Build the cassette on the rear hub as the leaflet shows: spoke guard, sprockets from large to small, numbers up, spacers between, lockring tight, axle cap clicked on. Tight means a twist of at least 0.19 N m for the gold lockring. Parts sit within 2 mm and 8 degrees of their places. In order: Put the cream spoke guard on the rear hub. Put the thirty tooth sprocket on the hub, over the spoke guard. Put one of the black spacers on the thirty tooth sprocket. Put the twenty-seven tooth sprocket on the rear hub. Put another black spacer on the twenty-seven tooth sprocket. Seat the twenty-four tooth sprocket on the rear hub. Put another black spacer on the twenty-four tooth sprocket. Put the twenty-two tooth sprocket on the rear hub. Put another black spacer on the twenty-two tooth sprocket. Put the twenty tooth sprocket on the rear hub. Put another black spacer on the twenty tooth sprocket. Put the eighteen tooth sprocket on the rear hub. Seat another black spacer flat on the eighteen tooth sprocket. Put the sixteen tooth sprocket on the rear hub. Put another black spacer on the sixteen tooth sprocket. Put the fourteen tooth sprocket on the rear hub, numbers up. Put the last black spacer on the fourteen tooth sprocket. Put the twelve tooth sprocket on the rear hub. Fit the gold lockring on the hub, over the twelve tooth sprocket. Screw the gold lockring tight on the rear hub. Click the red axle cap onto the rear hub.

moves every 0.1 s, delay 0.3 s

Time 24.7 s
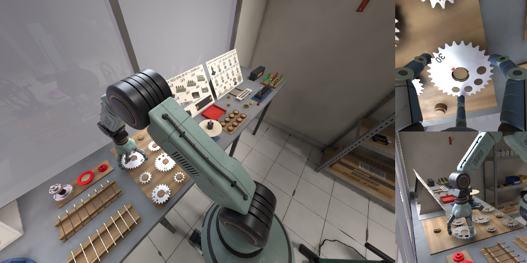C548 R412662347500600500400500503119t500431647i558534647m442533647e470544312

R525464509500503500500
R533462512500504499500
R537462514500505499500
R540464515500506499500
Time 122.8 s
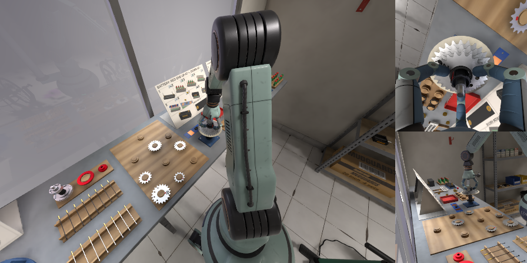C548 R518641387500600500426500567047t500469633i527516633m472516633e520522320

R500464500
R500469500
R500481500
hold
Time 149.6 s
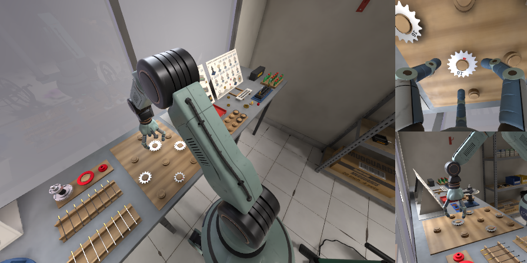C548 R437654369500600499401500486086t500449647i544526647m456526647e485536320

hold
R500507500
R501514500501501500500
R501517500
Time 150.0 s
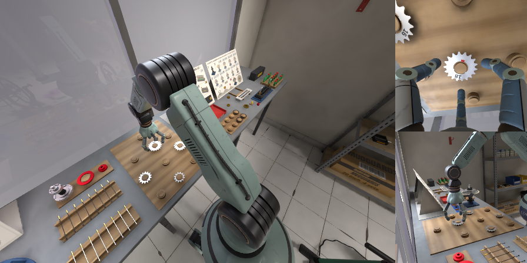C548 R436657369499600500401499486086t500449647i544526647m456526647e483538321

R500514500
R500508500
hold
hold
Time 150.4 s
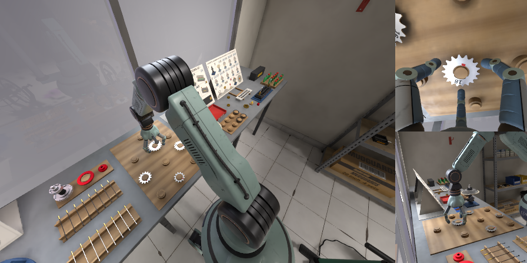C548 R436662369499600500401500487086t500449647i544526647m456526647e482540322

Rt500505500i496497500m504497500
hold
Rt500505500i496497500
Rt500505500i496498500m504498500
Rt500505500i496498500m504498500
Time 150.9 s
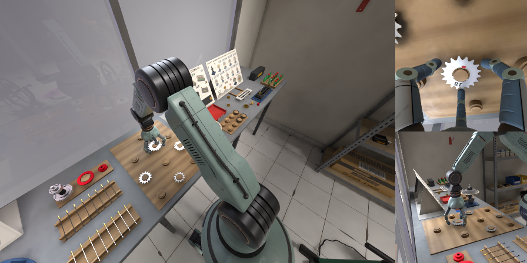C548 R436664369499600500401499487082t500451647i543525647m457525647e481541323

Rt500505500i495498500m504498500
Rt500502500i497498500
Rt500502499i496497499m504498499
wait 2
R501500500i497498500
R501499500
R501498500
R500497500
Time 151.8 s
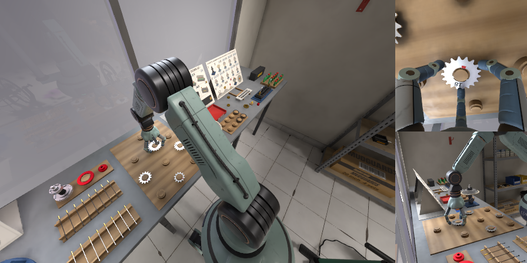C548 R436664369499600500401499487073t500455646i539522646m461522646e481541323

R500497500
R500497500
hold
hold
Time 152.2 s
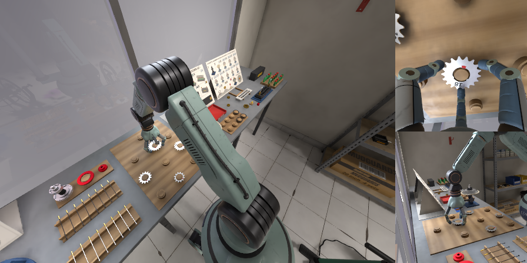C548 R436663369499600501401499487074t500455646i539522647m461522646e481541323

hold
R501489500
R503476500
R511465502500498500500
R520458504499495499500i496498499m502497500
